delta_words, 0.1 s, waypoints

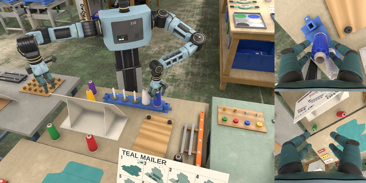R -489 558 759, 0 100 0, 69 0 -73, 49, tips 19 -33 131, 19 33 131, -19 33 131, -19 -33 131. L 76 850 974, 2 100 -1, -76 1 -65, 50, tips 19 33 131, 19 -33 131, -19 -32 131, -19 33 131. Base. Camera 968, -4 64 77, 100 7 0

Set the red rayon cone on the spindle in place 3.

R right 1 tipaway 0 open 1t500500500i500500500m500500500r500500500 L right 0 close 2t500500500i500501500m500499500r500501500 B500500501
